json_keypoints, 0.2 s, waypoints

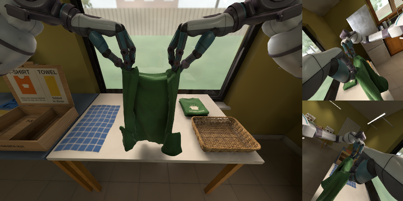R 574 -86 485, 5 40 -92, 10 91 40, 0, tips 21 46 155, 29 63 155, 6 62 154. L 581 87 484, 2 -39 -92, -8 92 -39, 0, tips 16 -51 153, 31 -65 155, 5 -66 155. Base. Head 0 35. Camera 233 0 582, 82 0 -57, 0 -100 0
{"right": {"points": [569.0, -133.7, 595.1, 573.5, -95.4, 481.0, 575.5, -77.2, 489.0], "thumb": [21.0, 45.5, 154.8], "index": [29.0, 63.5, 154.9], "middle": [6.2, 62.3, 154.1]}, "left": {"points": [578.0, 134.3, 594.6, 580.1, 96.6, 480.3, 581.6, 78.3, 488.1], "thumb": [16.4, -50.7, 153.2], "index": [30.8, -65.1, 155.5], "middle": [5.5, -66.4, 154.7]}, "base": [0.0, 0.0, 0.000], "head": [0.000, 0.609]}

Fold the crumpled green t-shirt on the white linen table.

{"right": {"points": [498.6, -138.8, 622.7, 503.5, -95.2, 510.6, 505.4, -77.4, 519.4], "thumb": [25.0, 79.1, 141.9], "index": [28.6, 42.8, 146.1], "middle": [6.4, 54.6, 149.6]}, "left": {"points": [507.4, 140.3, 621.8, 510.1, 96.5, 509.7, 511.6, 78.4, 518.6], "thumb": [24.4, -78.2, 141.5], "index": [28.8, -46.0, 147.4], "middle": [6.4, -56.6, 149.7]}, "base": [0.1, -0.4, 0.000], "head": [-0.009, 0.609]}
